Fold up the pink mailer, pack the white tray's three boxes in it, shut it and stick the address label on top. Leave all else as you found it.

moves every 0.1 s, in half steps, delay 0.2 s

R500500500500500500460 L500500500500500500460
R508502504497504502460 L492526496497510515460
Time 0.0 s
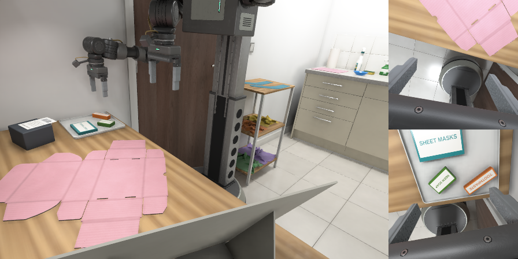C523 R391579522500600500428500570110e441536579 L478547443500600500428500569110e534455445

R521508511492510506460 L479564489489526539460
R533512517487514510462 L473594485481536557472
R539512518486516511500 L472600486473536566500
R539512518485516514500 L476588491460528563500e600594486
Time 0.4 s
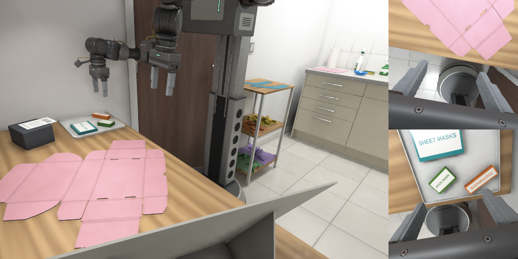C523 R393581523497600496432501573074e446540583 L474556442481598496439491578065e543463442

R535514519486516511500 L475576497448516557500
R531516521486516511500 L475558504442498549500
R529516521486516511500 L478544507442480539500
R534516522487514510500 L487530510448460530500e479596531
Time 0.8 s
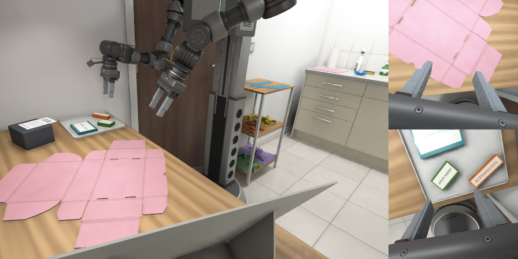C523 R400583526488598488440503580065e454547593 L469571441446580475452495588065e558481441

R536514520490510507500 L498518517456442521500e440588541
R539514521494506505500 L506504531467432510500e439598552
R537516522497504502500 L514492542476426498500
R535516523 L524484547488432481500
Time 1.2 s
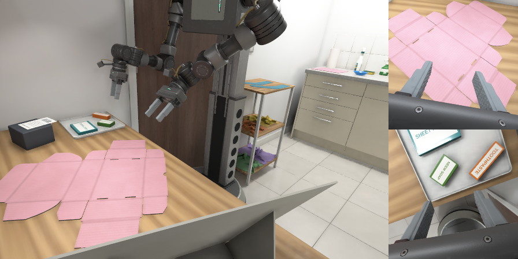C523 R406585530482597483445505584065e458551601 L468576443447561441431509572065e554494445

R534514522 L537484545498442464500
R537512519 L546488538513460452500
R539514521 L547496532530482444500e513606596
R536514520 L545506526545506448500e526594596
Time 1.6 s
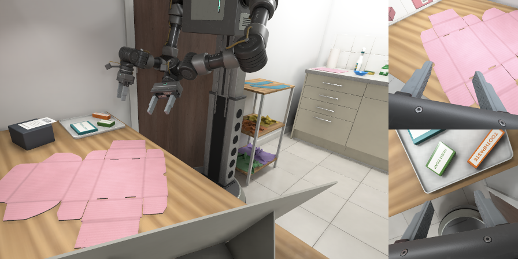C523 R414588534481596482446505584065e462553609 L474573452488563423411528537065e551524464

R529512518 L539516521556528455500
R519506511 L534524514557546472500
L525530506550560492500
R503500500 L519532498537564512500
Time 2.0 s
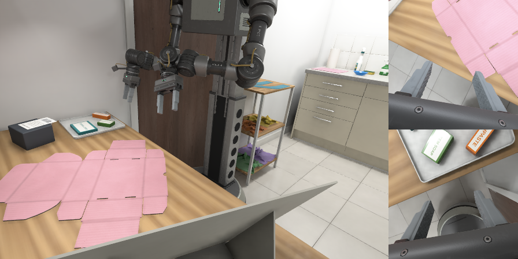C523 R419591537481596482446505584065e465554615 L481575456502585448428537558065e556541484

L514532489520558530500
L511528489508544534500
L508518491500524523500
L502506496497510510500
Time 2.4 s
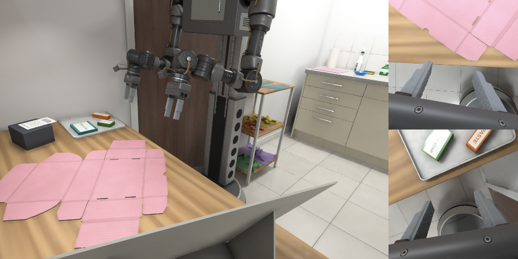C523 R420591537481596482446505584065e465554615 L484581454474592469452516586065e560553512

hold
hold
hold
B500500503
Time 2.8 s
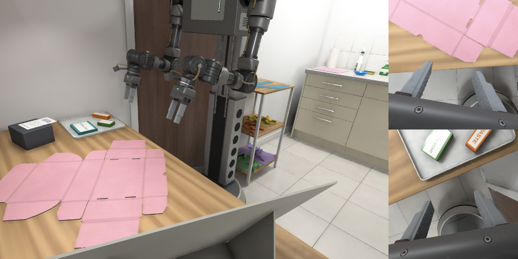C523 R420591537481596482446505584065e465554615 L485582454469590470455515588065e560554517

L500498503 B500500510
B500500519
L500500500 B500500528
L502500499 B500500536
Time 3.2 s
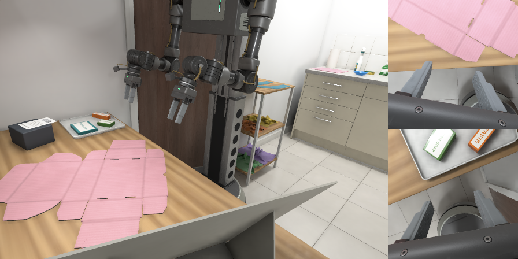C523 R421591536481596482445505583065e465554614 L487582453470590469453515587065e561554517

L503500498 B500500543
R502500499 B500500551
B500500558
B500500565
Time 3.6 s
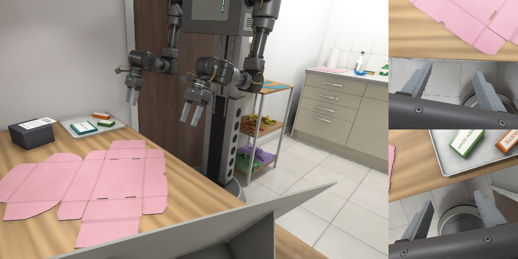C523 R429591521484596479435505576065e462554604 L505582448474590465443515581065e570554521

B500500570
L502500499 B500500575
R502498499500498500500 B500500579
B500500582
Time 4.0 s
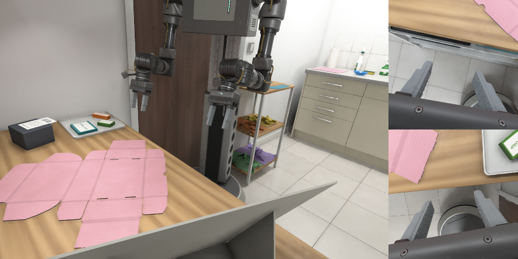C523 R444591501488596477421505561065e461554589 L533582444481590461428515568065e583554529

L501498502500498500500 B500500586
B500500587
R500500500 B500500588
B500500587
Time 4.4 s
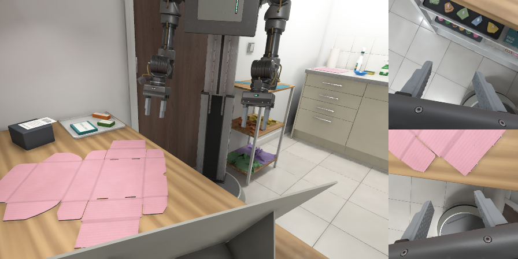C523 R465591483493596475410505543065e462554576 L564582447490590458415515551065e593554538

B500500587
B500500586
B500500584
B500500578
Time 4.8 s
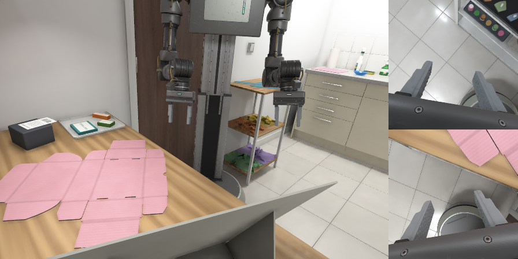C523 R498591468501596474401505516065e471554553 L603582460502590457404515525065e607554558

B500500575
B500500569
B500500563
B500500556
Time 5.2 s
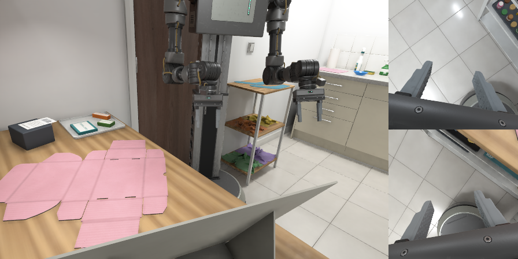C523 R525591462506596475400505494065e480554540 L630582477512590458401515504065e612554574

L498500499 B500500550
R497500501 B500500543
B500500535
B500500526
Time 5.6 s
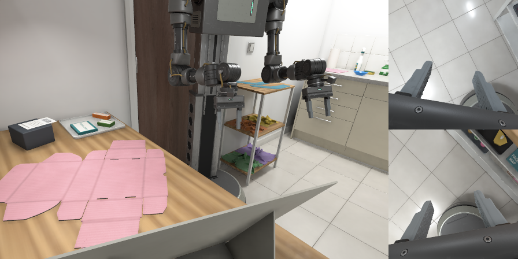C523 R544591462510596476402505480065e488554532 L645582492518590460402515489065e614554585

R498500499 L498500499 B500500517
R497500498500502500500 L497500498500502500500 B500500508
B502500507
B507500516
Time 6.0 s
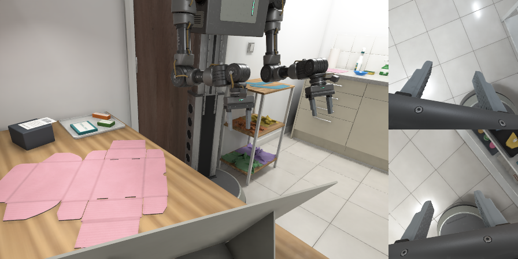C523 R551591462511596476403505474065e491554530 L650582498520590461402514484065e614554589

R502500501 B514500531
L506502499 B521501547
R508502499 B527501560
L507504501 B531502568
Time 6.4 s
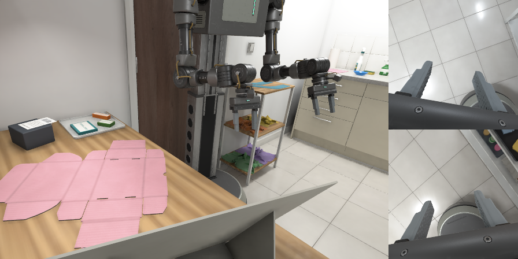C523 R563590460513596477406505468065e498554522 L659581503523590463404515477065e616554591

B534502574
R501500501500498500500 L500500503500498500500 B534502577
B534502576
B532502572
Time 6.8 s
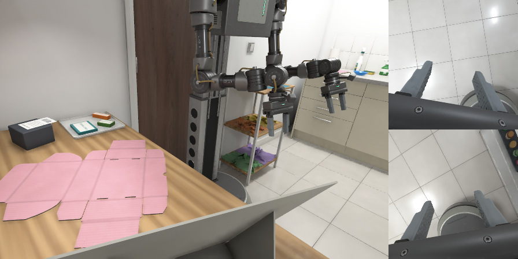C523 R593591456517596480413505451065e515554508 L680582516529590468409515460065e620554594

B530502566
B524502554
R497498499 L497498499 B519501541
B512501526
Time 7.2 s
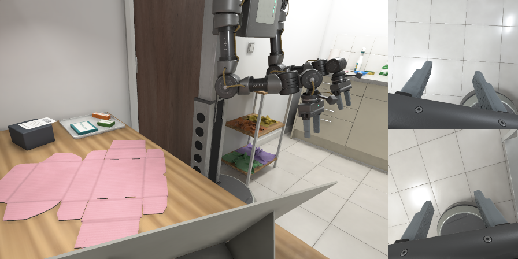C523 R626591460520597484425505434065e539554494 L699582535535590474420514442065e625554601

R493498499 L495496498
R493498499499502498500 L496498497 B501500499
B502500492
L499498498500502500500 B504500486
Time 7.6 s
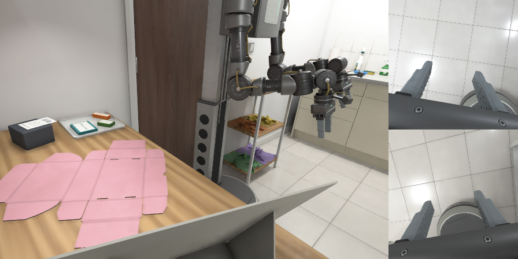C523 R635591462522596485429505430065e550554490 L704582542536590476423514437065e627554603

B506500481
L504502498 B507500475
B509500470
R497500499 L497500499 B511500464
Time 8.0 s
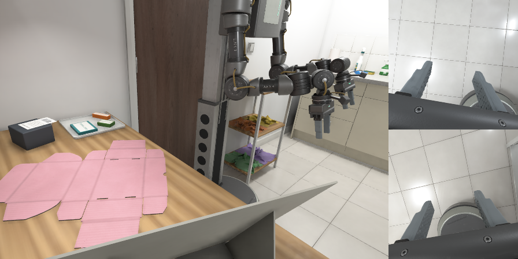C523 R632591457521596483425505434065e548554489 L704582533535590474420514442065e630554598

B513500459
L499500498 B514500454
B515500449
L500500497 B516500445
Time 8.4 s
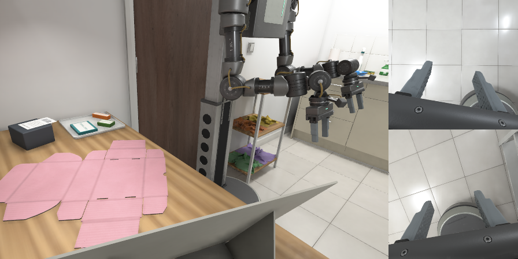C523 R623591447519596481418505443065e543554488 L703582515532590470414514451065e637554587

R499500498 B518499440
B519499436
R499500499 B520499432
B521499429
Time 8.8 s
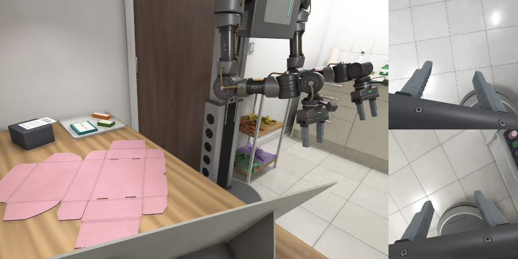C523 R608591433516596478410505457065e536554488 L699582487526590466407514466065e646554569

B523499424
R497500500 B524498420
L498500499 B525498416
B525498415
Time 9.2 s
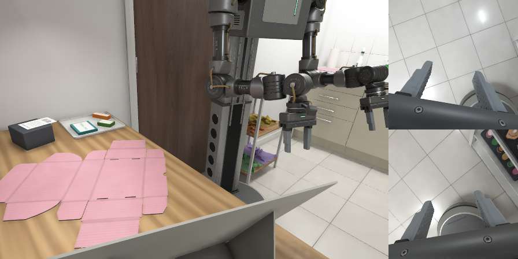C523 R587591421511596475403505476065e528554489 L687582454519590461402514486065e652554546

B526498413
B527498411
B527498410
B527498409
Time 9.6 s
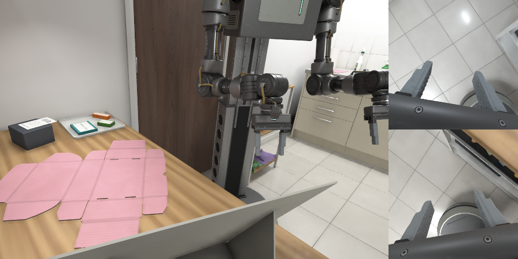C523 R562591412505596474400505498065e521554491 L667582424510590458401514507065e653554525

L498498499 B528497406
B528497406
B528497408
B528497409
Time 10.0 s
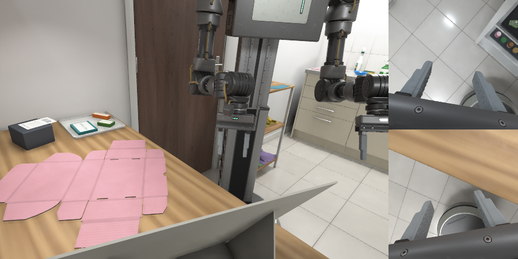C523 R528591410498596473404505527065e510554498 L631582391497590457408514535065e646553488

B527497410
B527497410
B527497413
B527497414
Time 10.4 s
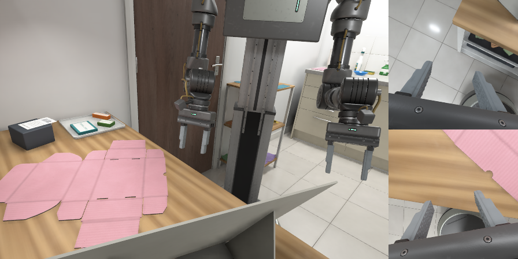C523 R497591416491596475414505551065e503554506 L592582371486590459420514558065e631553461

L500500500 B526497417
B525498420
B524498422
B523498424
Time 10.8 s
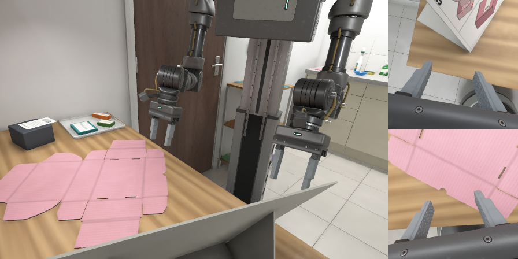C523 R471591429485596478429505570065e498554515 L552582362477590464437514576065e612553439

B522498425
B522498429
B520498434
B519498437
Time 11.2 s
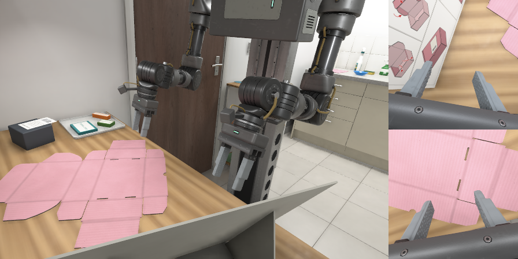C523 R451591446481596482446505584065e496554524 L516582362470590469454514588065e591554425

B518498441
B517498446
R501500499 L503500500 B515498450
B513498456
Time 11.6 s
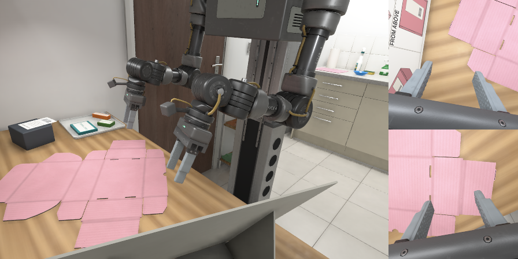C523 R439591460478596485459505591065e496554529 L490582367465590474468514594065e577554419

B512498459
B511499465
B509499470
B507499476
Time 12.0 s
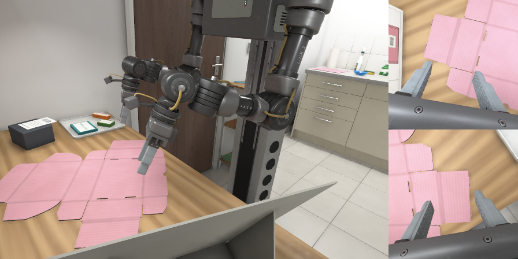C523 R431591473476596488472505596065e496554535 L469582375462590479482514597065e559554414

R501498498 B505499480
L503498499 B504499485
R501498498 L504498498 B502499490
hold
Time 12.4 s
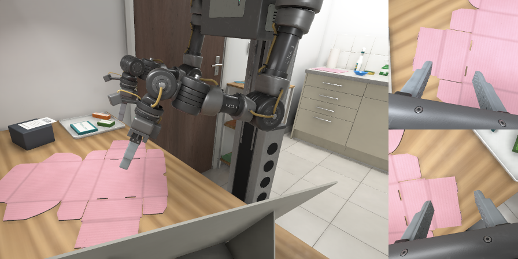C523 R428591479475596489477505597065e496554537 L460582379461590482487514598065e553554413

hold
hold
R508512495501502498500 L491524477490504512500 B500500500
R513526491503502495500 L481548455481508526500
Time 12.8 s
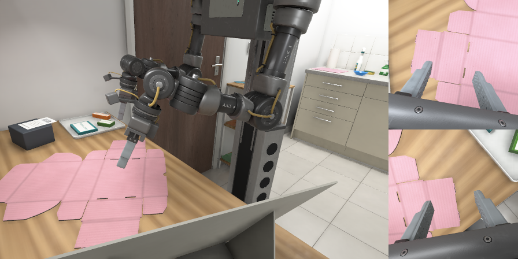C523 R427591480475596490478505597065e496554538 L460582379461590482488514598065e552554413

R518538487503502492500 L480568435480514532500
R520538484502502494500 L481568433487516532500
R520538484502504494500 L485566434498516522500
R518538487500504496500 L488562440508514510500
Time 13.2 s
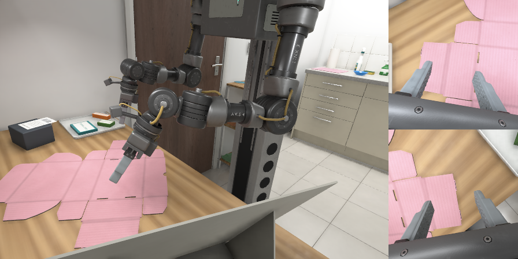C523 R430597478479597491480504598065e496554537 L456592369445580476491523597065e561553404

R518538487499502494500 L492560442522508492500
R519536486499502494500 L497558446531502477500
R519534486 L503548447535494461500
R518532487499502497500 L510538454535486449500
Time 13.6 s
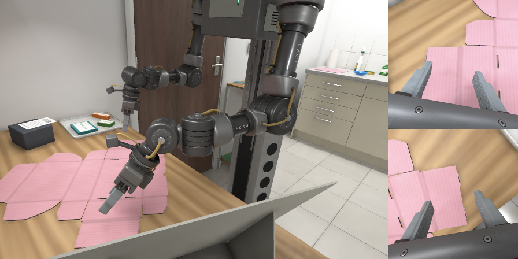C523 R433603476481598491482505598065e497554536 L454602360443581486497515599065e557552400

R514528493 L513524465530482446500
R513522494499500497500 L515514476523480449500
R508514498499500497500 L512506489513486465500
hold
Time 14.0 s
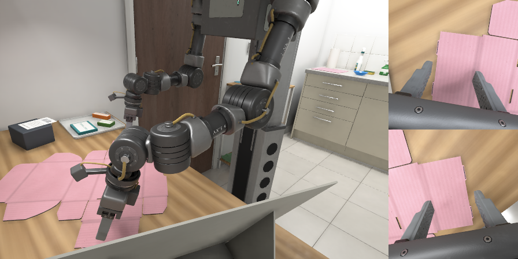C523 R436609473483598491483506598065e498555535 L456610351474597502488495599065e533541387

L506500499
hold
hold
R499522497499500497500 L496522502500500496500
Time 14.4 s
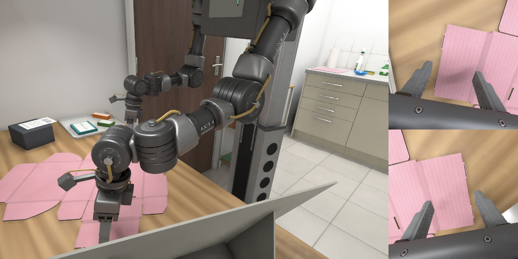C523 R437610473484598491483506598065e499555534 L457610350481598503485494599065e530539386

R499542494502500494500 L496542502501500491500
R499548494501500491500 L498550503501500491500
R499538494502500494500 L500538500502500494500
R501520498500500496500 L502522501
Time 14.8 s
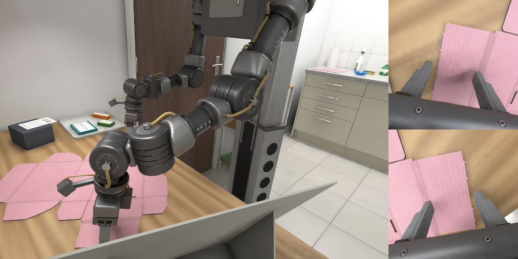C523 R437616472487599492483506598065e499554532 L457616351485599504484494599065e526536384

hold
hold
hold
R502504497 L501504503
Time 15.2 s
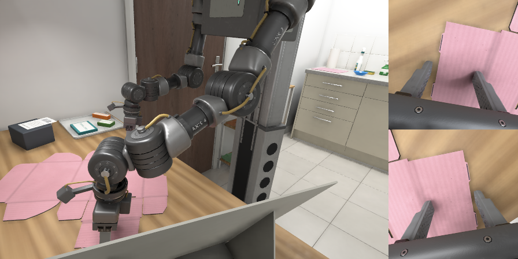C523 R437617472489599492483506598065e498554530 L457617351486599503484495599065e525535383

R503500492 L500500507
R504498483 L499500513
R505498477 L498498522
R504498483 L497500519
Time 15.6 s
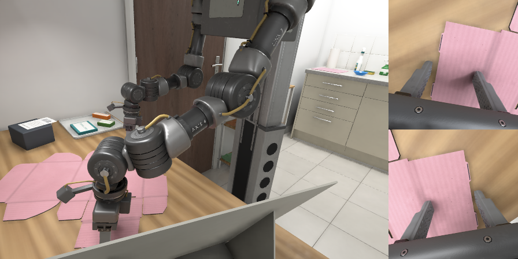C523 R437617471489599493483505598065e498554530 L457617351487599503484494599066e525535383

L497498515
R501486491 L497488512
R502472489 L497476515
R504458483 L495462518
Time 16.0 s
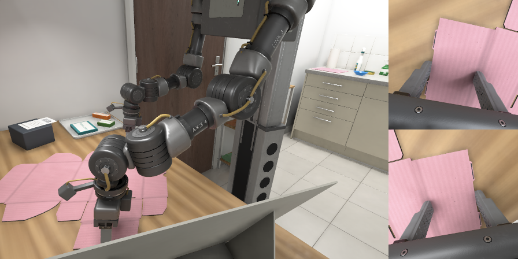C523 R437617470489599493484505599068e497554529 L457616353487599503484495599068e526537385

R505452477 L495456526
R505448466 L492452535
R505452466 L493458536
R499476497 L500482504
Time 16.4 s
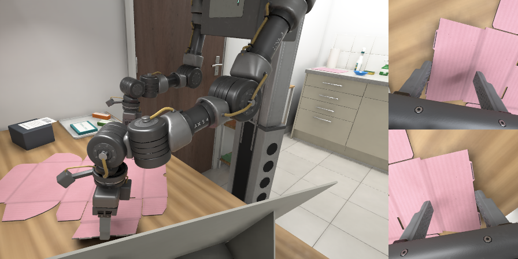C523 R438609468489599494483504598068e496554528 L456608355487599502484495599068e528539388

R493506533 L505512466
R490542546 L508546455
R494562527 L504562472
R503552499 L501550503
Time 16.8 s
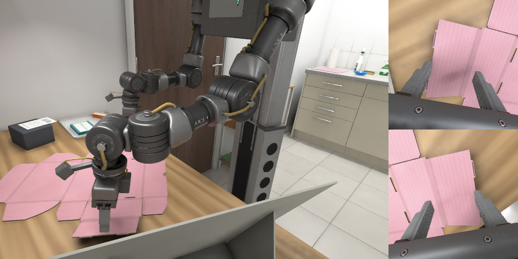C523 R437608471489599492483506598065e498554530 L456608352487599504484494599065e527537386

R505524482499500502500 L497524519
R504486472497500508500 L493486529498500506500
R506464473497500512490 L495464530500500512490
R506452468492498516500 L496454536503502518500
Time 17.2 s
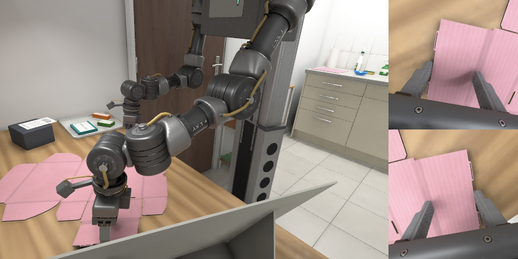C523 R437614469488599492483506598065e498554530 L456614353486599504484494599065e527537386

R507454471489498517475 L498454529503502521475
R507462471489498517500 L497462531503502521500
R508472469490500515473 L496472528503500518478
R502488482492500512500 L496488517501500513500
